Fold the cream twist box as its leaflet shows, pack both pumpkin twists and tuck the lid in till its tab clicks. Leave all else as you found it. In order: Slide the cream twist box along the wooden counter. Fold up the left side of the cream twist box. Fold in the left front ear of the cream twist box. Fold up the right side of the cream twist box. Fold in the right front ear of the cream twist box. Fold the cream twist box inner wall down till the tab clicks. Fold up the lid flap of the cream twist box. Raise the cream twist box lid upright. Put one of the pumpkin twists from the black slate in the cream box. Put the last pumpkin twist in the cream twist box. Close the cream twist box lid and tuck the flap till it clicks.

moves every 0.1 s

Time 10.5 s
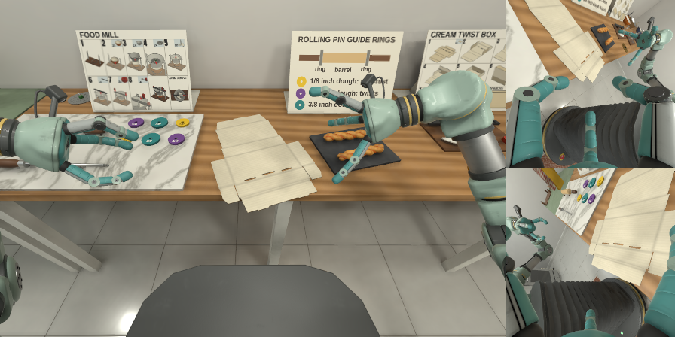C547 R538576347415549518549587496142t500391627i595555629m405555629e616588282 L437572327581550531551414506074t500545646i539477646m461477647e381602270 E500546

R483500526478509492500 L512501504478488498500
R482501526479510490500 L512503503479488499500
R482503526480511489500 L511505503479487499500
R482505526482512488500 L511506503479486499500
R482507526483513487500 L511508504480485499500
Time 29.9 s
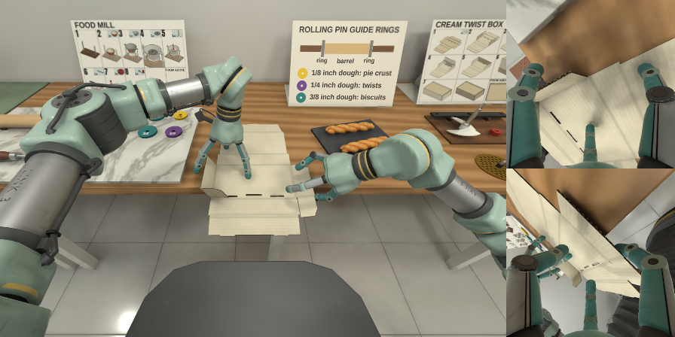C547 R530606334436571530495535406076t500455647i542524647m462523646e620592274 L479611357484598490499509600142t500582646i571459647m430458647e431551317 E500546

R488477502500500498500
R483479504499500496500i495498499
R476482507499500495500i492496499
R470486511498500496500i490494499 Lm498502500
R468493511i487492499 Lm498502499
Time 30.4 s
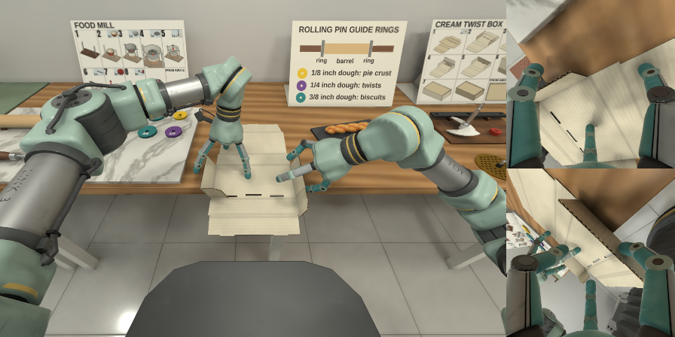C547 R523599336439574529497534406080t500455647i546528647m462523646e614587285 L479611357484598490499510600142t500582646i571459647m430458647e430551317 E500546

R468499509i486491498
R474504505i485491498 Lm498503499
R479507501i485492498 Lt500498501
R487507500i489495499 Lm497503500
R495504498i494498500 L500508497
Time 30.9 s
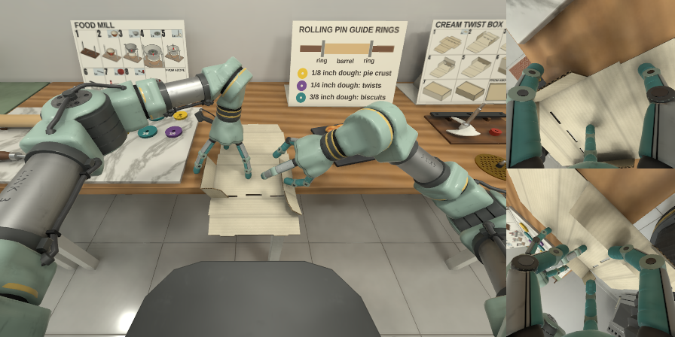C547 R515600338440575528497533406069t500455647i534518644m462523646e606587292 L479611357484598491499509600142t500583646i571459647m429458646e431551317 E500546

R509496496500499500500i496500501
R523489492500498500500i498502502
R535487485500495500500i500504502
R539491477500492499500i502505502 Lt500498501
R532501468499490499500i504504501 Lt500498501
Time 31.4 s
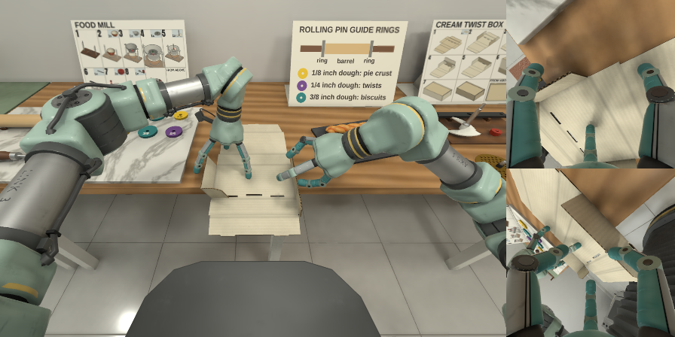C547 R525596334439575525503534406070t500455647i533521647m462523646e614584286 L479611357484598491500509600142t500582647i571459647m429458647e431551317 E500546

R520510461499490498500i505503500 Lm498504500
R504516459499490498500i505502500
R493518461499492498500i504501500
R484514472499494499500
R480508484499498499500
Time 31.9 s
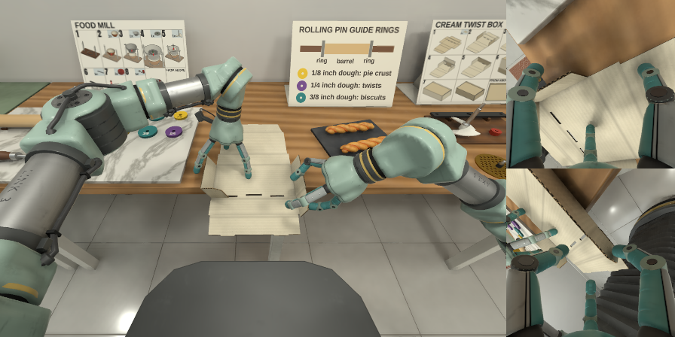C547 R526601320438577517514532406074t500455647i538523647m462523646e620585279 L479611357484598491499509600142t500582647i571459647m429459647e431551318 E500546

R480503495500504500500
R482500501500509500500
R483499503500513500500 Lt500497501m497504500
R484499505500515500500
R485499507500517500500
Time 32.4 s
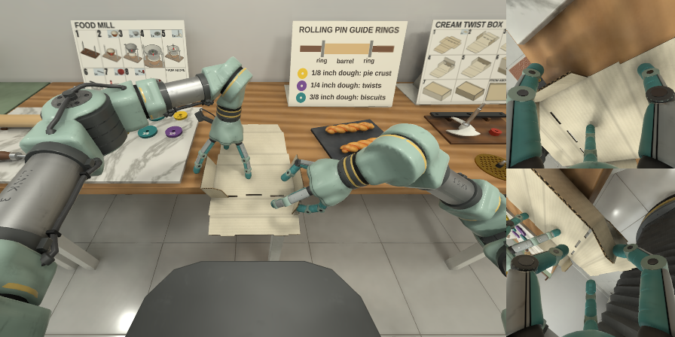C547 R519601321441577525501532405074t500455647i540523647m462523646e614587285 L479611357484598491499509600142t500582647i571459647m429458647e431551318 E500546

R486499510500519500500
R486500511500520500500i499499499 Lm497505500
R486500514500521500500 Lm497505499
R487500520501521500500
R488500527501521500500
